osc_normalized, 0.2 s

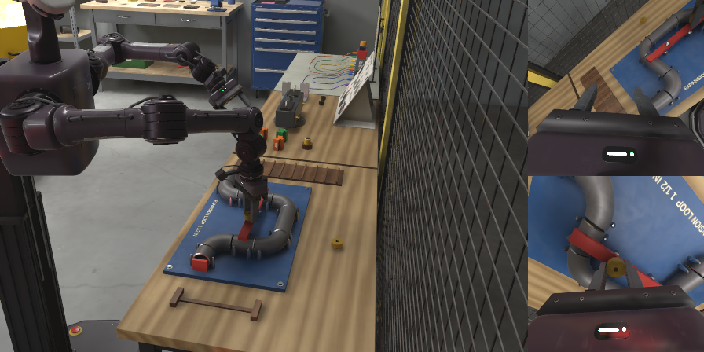R 569 -46 78, 0 1 -100, -44 90 1, 32. L 556 334 237, 66 -39 -64, -73 -54 -42, 67. Base. Camera 523 -1260 818, 6 89 -45, 100 -5 2

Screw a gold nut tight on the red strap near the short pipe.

[0.000, 0.000, 0.000, -0.006, -0.001, -0.634, 0.23, 0.000, 0.000, 0.000, 0.000, 0.000, 0.000, -0.22, 0.000, 0.000, 0.000]
